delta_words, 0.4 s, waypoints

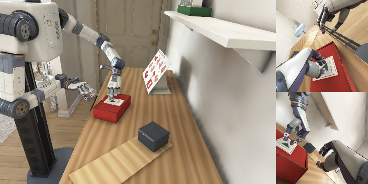R -249 523 894, 62 68 -40, 65 -73 -23, 25, tips 15 26 125, 24 66 126, 6 66 125, -10 40 66, -21 39 60. L -137 564 991, 0 100 -5, 11 5 99, 11, tips 15 -33 124, 24 -59 126, 6 -60 125, -10 -40 66, -22 -39 59. Camera 1485, 3 46 89, 100 -6 0

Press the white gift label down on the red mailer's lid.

R left 2 up 3 near 10 tipaway 0 open 1t500500500i500500500m500499500r500500500l499500500 L left 5 away 2 tipaway 0 close 1t500499500i500500500m500500500r500500500l500500500
